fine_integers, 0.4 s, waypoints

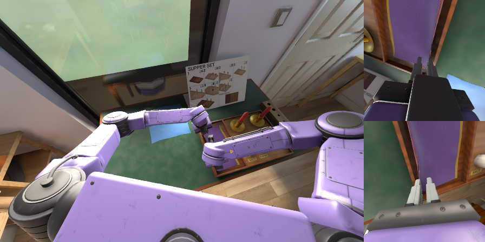R 297 -139 49, 12 -28 -95, 40 -86 31, 15. L 462 -65 48, 14 -28 -95, -40 86 -31, 15. Base. Head 10 58. Camera 118 12 688, 52 9 -85, 17 -99 0
29726,-13925,4888,27665,6116,874,1504,46150,-6473,4751,-6514,29615,-4773,1508,0,0,0,1720,10115

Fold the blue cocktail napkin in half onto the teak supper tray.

29726,-4866,10832,30727,6772,-154,1504,46056,2657,10679,-6745,30655,-42,1508,1,0,-1,1709,10115
